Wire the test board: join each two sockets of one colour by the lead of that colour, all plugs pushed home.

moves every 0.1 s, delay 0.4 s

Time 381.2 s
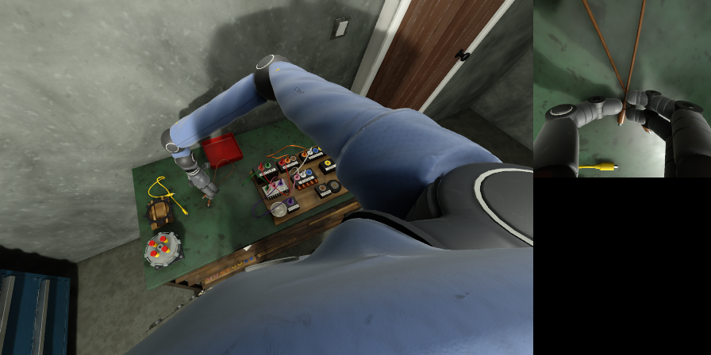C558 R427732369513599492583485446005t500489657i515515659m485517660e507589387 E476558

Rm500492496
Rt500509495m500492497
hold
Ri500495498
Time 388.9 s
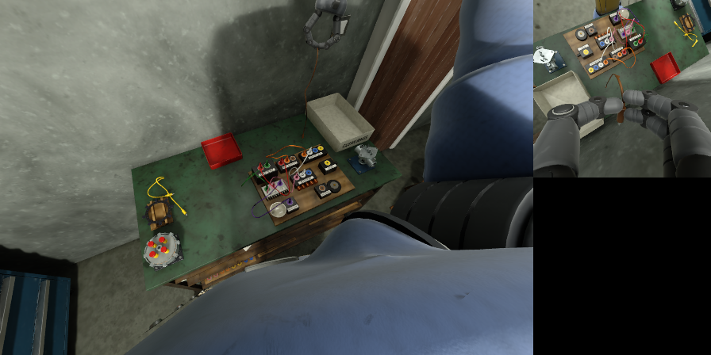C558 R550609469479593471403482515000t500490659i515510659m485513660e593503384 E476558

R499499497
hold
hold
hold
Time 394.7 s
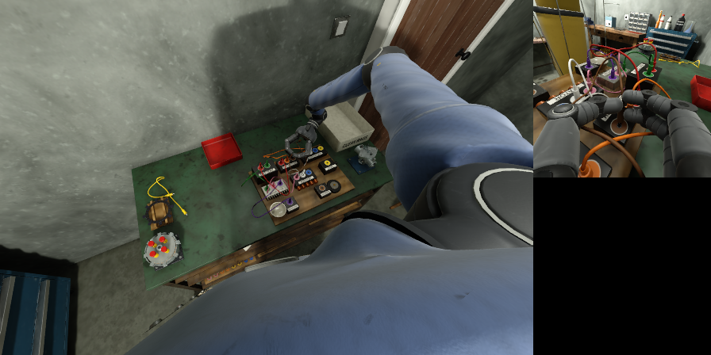C558 R531708410444534424418496558000t500490660i515510660m485513660e584585391 E476558

R504501502t500506497
R505501503m500494498
R505501503t500506496i500497498m500494497
R504501503t500507496i500496498m500493497
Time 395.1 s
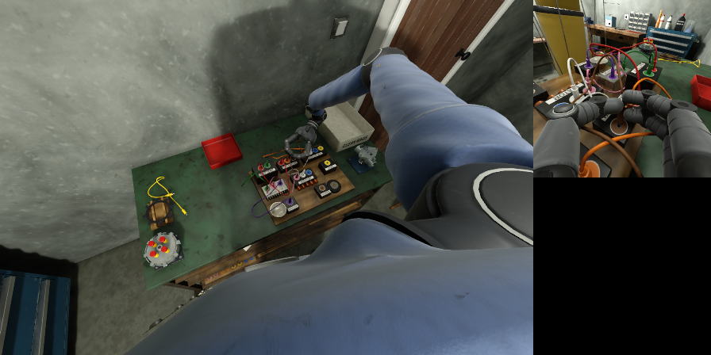C558 R531709410444534424418496558000t500490659i515510660m485513660e584586392 E476558

Rt500508495m500493496
R503502501501500499500i500496498m500492496
R502502500t500509494i500495498
Rm500491495
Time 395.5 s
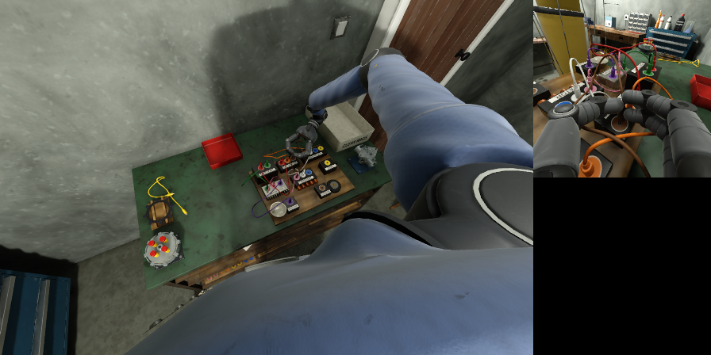C558 R532709412444533424419496558000t500490659i515509659m485513661e583586392 E476558

hold
Rt500510493i500495497
R502502500500500501500i500494497m500490494
R503501500498500507500t500511493
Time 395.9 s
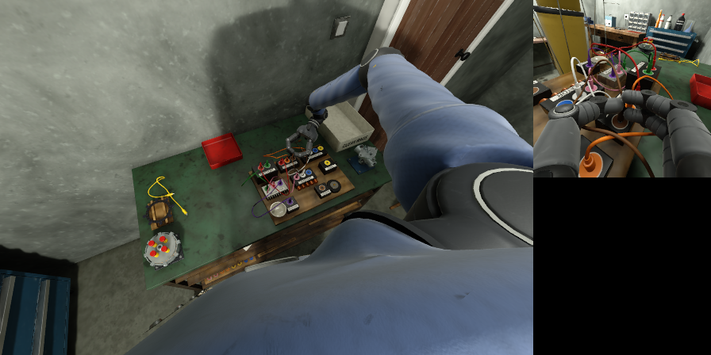C558 R533709412444534424419496558000t500491659i515508659m485513661e582586392 E476558

R504500500496501512500t500511492m500489494e494522495
R503502500497500509500t500512492i500494497e498518495
R503503499i500493496m500488493
R502505499t500513491
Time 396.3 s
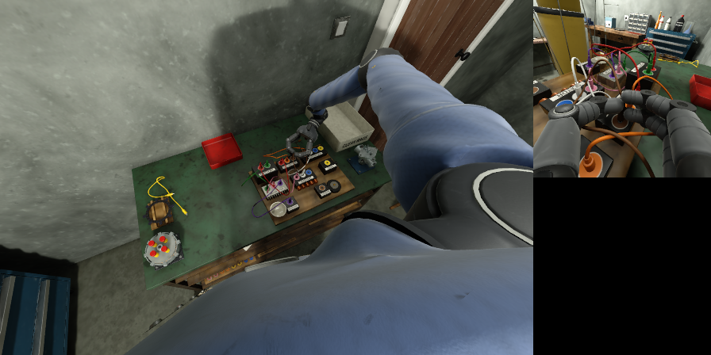C558 R533709413443532424419494558000t500491659i515508658m485513661e582586392 E476558

R501507500i500492496m500487493e498514496
R500509500e499514496
R501509499t500514490
Ri500491495m500486492
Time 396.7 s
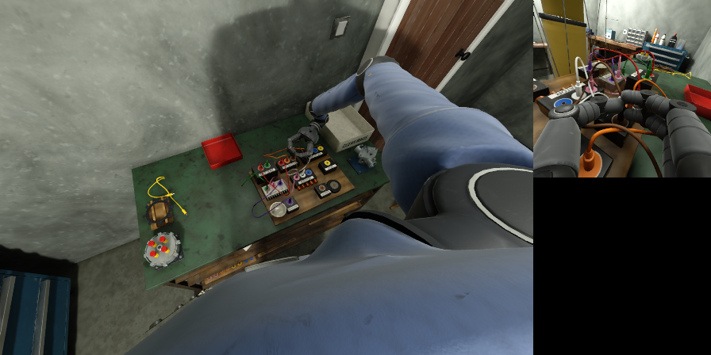C558 R533709413441523423420488558000t500491659i515507659m485514661e582591391 E476558

R501510499
Rt500515489m500485492
hold
hold
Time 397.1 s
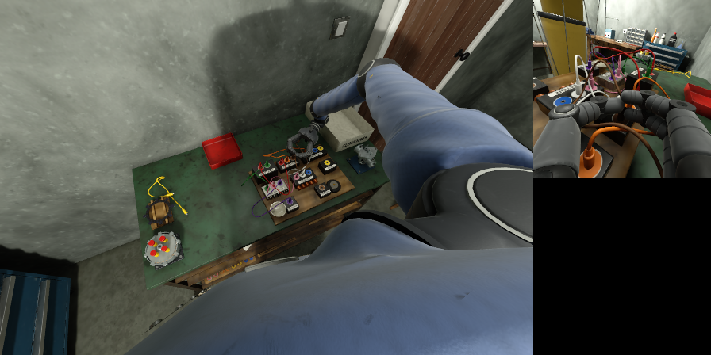C558 R534710414440523423420488559000t500491659i515507659m485514661e583592391 E476558

R501510499t500516488i500490494m500484491
Re500512496
R501510500
Rt500517487i500489494m500483490
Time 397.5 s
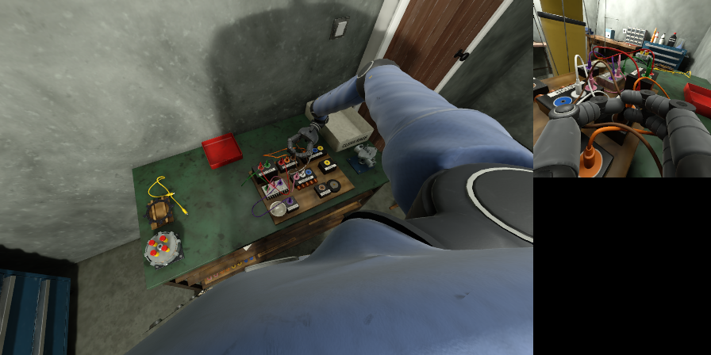C558 R534710414440523423420489559000t500491659i515507658m485514661e583593392 E476558

R502510501
R503510502
R503510500501500500500t500519486i500488493m500482489
R503511498
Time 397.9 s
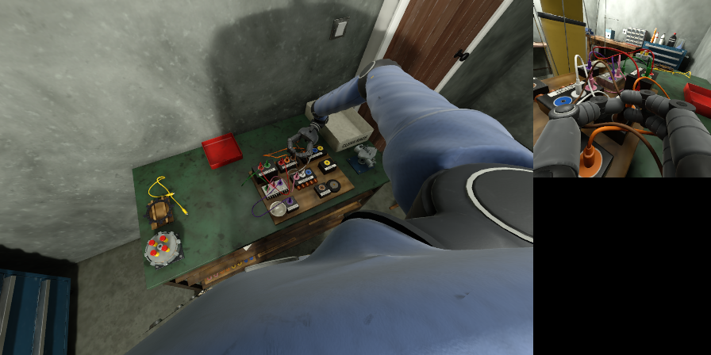C558 R534710415440523423420489559000t500491659i515507658m485514661e584593392 E476558

R502511498
R500511499t500520485i500487492m500480488
R499511500
R499510501
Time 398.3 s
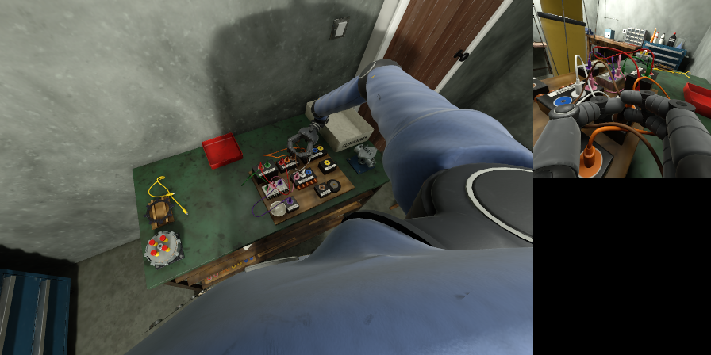C558 R534710415440523423420489559000t500492659i515507658m485514661e584593392 E476558

R500510500
R501510500
hold
hold
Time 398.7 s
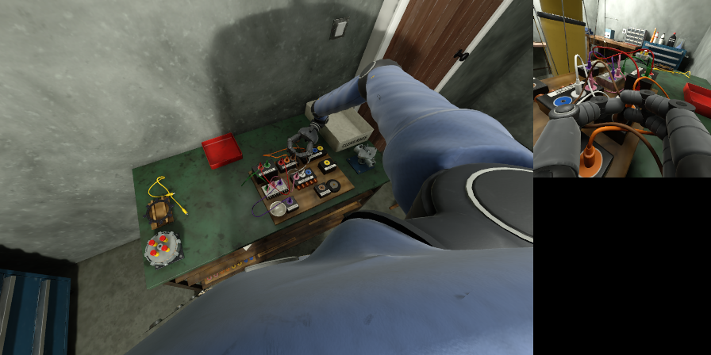C558 R533710415440523423420489559000t500492659i515507658m485514661e584593392 E476558

R500505499
R499501498t500520485m500481488
R499500497t500513489i500493495m500486491
Rt500498497i500505499m500498496
Rt500488501i500512502m500505499
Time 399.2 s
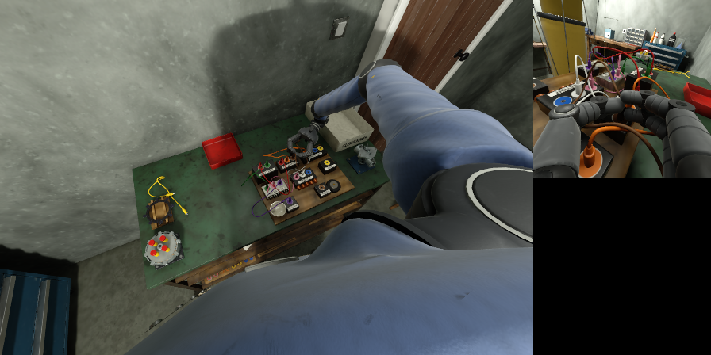C558 R534710415440523423420489559000t500491659i515507658m485514661e584593392 E476558

Rt500486501i500514502m500507499
Rt500486502m500508501
Rt500491499i500505501m500504500
Rt500495499m500501500
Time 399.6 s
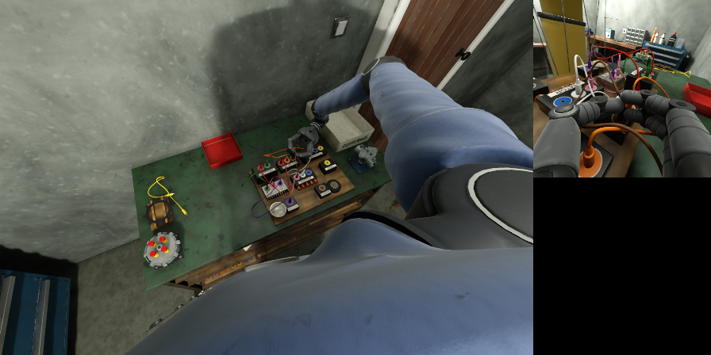C558 R533710413440523423420489559000t500491659i515507658m485513661e585591390 E476558

hold
Rt500499500i500499500
Rt500501500
Rt500502500
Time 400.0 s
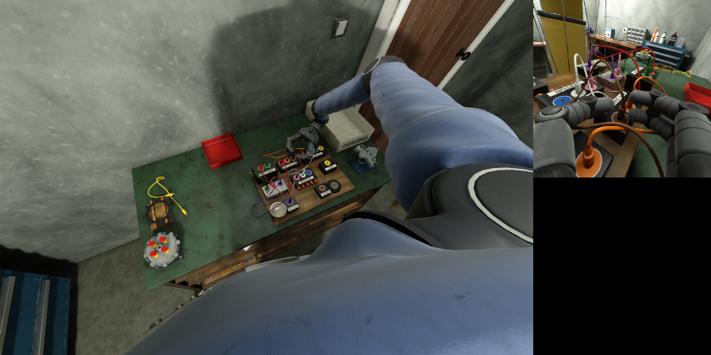C558 R533710412440523423420489559022t500476659i515520660m485520660e586590389 E476558

Rt500503500
Rt500503500
hold
Rt500502500
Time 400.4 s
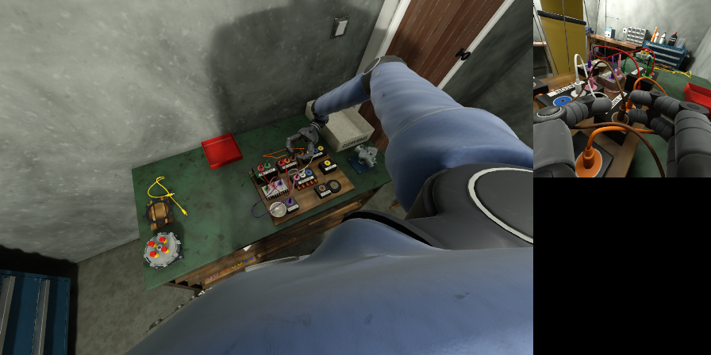C558 R533710412441523423420488558024t500474658i515520660m485520660e586590390 E476558

hold
hold
R504487503t500499500i500502500m500501500
R508475507501500500500
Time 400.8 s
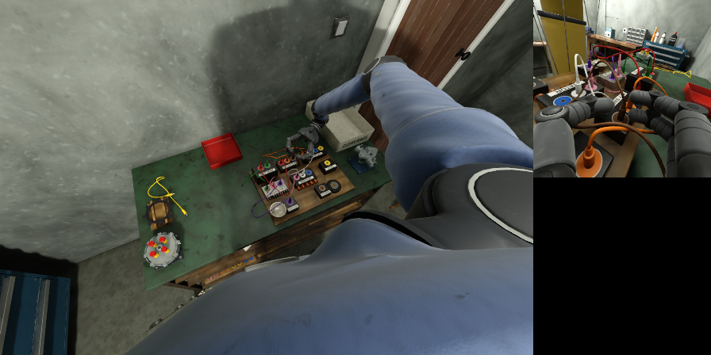C558 R533710412441523423420488558020t500478658i515520660m485520660e586590390 E476558

R508469511508500496500
R506470512516499493500
R505472514520498491500e521454502
R505482519524497488500e519464499
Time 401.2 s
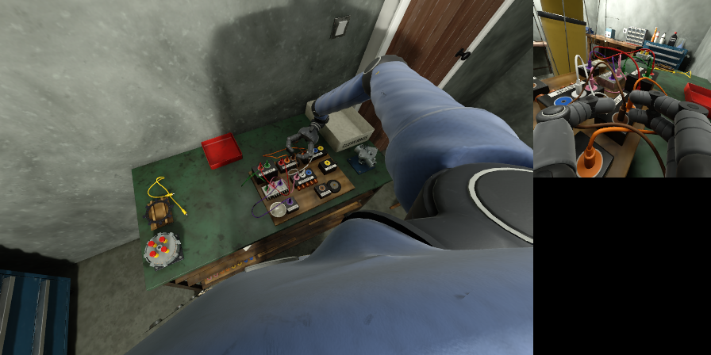C558 R534709413441523423420488559019t500478658i515520660m485520660e586589390 E476558

R504492525527496485500e519466496
R503498527529494484500
R501501526530493483500
R501503525531493482500
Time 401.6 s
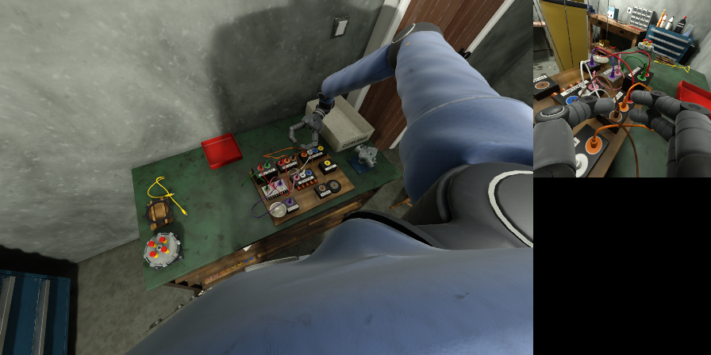C558 R537697419444544429418484555021t500477658i515522660m485521660e598569390 E476558

R502507526531493481500
R501512526530492481500
R501521526526492482500e484506507
R501528525521493485500e485526507
